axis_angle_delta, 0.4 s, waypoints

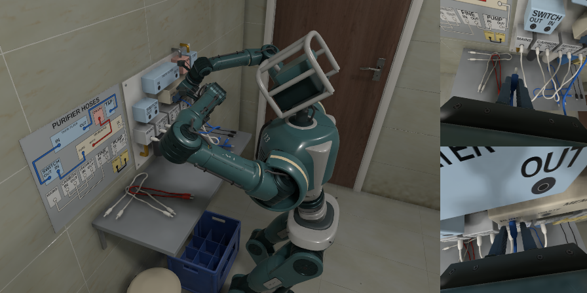R 591 -205 1135, 62 -2 -78, -2 -100 1, 28. L 433 41 1157, 62 -10 -78, -15 -99 1, 13. Base. Camera -62 955 1763, 30 -78 -56, -93 -37 1

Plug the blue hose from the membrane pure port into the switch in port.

right position: -5.4 -0.7 4.2; rotation: 0.01 0.96 0.27 4.4; gripper: 2.8
left position: 4.4 -5.6 -0.7; rotation: 0.43 0.75 -0.51 0.1; gripper: 0.0
